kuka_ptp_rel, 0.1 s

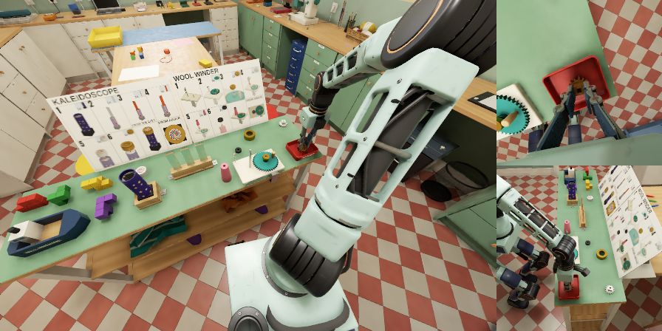R joints 51 33 28 102 -20 50 -18, 463 -240 806, 0 0 -100, 8 -100 0, 19. Torso joints 223. Camera -7 120 1351, 59 -12 -80, -20 -98 0

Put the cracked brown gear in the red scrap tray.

PTP_REL {A1 -0.07, A2 0.17, A3 -0.10, A4 0.04, A5 -0.09, A6 -0.20, A7 0.05}
GRIP(10.8)
